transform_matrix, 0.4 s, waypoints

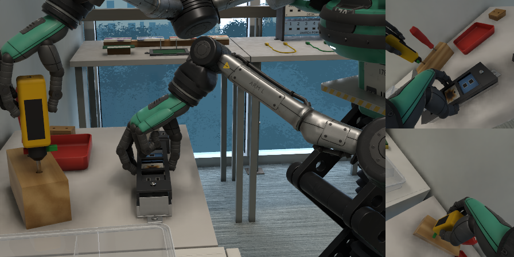R 663 -9 183, 0 0 -100, 99 11 0, 39, tips 19 19 124, 20 73 126, 4 72 125, -13 70 122, -28 67 109. L 467 -42 48, -1 0 -100, -97 24 0, 51, tips 15 -14 124, 24 -80 125, 6 -80 125, -10 -42 56, -22 -42 51. Base. Camera 690 822 394, -31 -90 -30, -94 33 -1
right matrix: -0.111 0.994 0.003 0.663 0.994 0.111 -0.003 -0.009 -0.003 0.003 -1.000 0.183; gripper: 0.039; thumb: 0.019 0.019 0.124; index: 0.020 0.073 0.126; middle: 0.004 0.072 0.125; ring: -0.013 0.070 0.122; little: -0.028 0.067 0.109
left matrix: -0.244 -0.970 -0.006 0.467 -0.970 0.244 -0.004 -0.042 0.005 0.004 -1.000 0.048; gripper: 0.051; thumb: 0.015 -0.014 0.124; index: 0.024 -0.080 0.125; middle: 0.006 -0.080 0.125; ring: -0.010 -0.042 0.056; little: -0.022 -0.042 0.051
base: 0.000 0.000 0.000

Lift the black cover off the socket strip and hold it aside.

right matrix: -0.111 0.994 0.003 0.662 0.994 0.111 -0.004 -0.009 -0.004 0.002 -1.000 0.183; gripper: 0.057; thumb: 0.017 0.009 0.124; index: 0.020 0.084 0.126; middle: 0.004 0.083 0.125; ring: -0.013 0.083 0.122; little: -0.027 0.082 0.109
left matrix: -0.244 -0.970 -0.006 0.466 -0.970 0.244 -0.004 -0.042 0.005 0.004 -1.000 0.048; gripper: 0.036; thumb: 0.016 -0.034 0.121; index: 0.023 -0.070 0.124; middle: 0.006 -0.068 0.123; ring: -0.011 -0.042 0.056; little: -0.021 -0.041 0.051
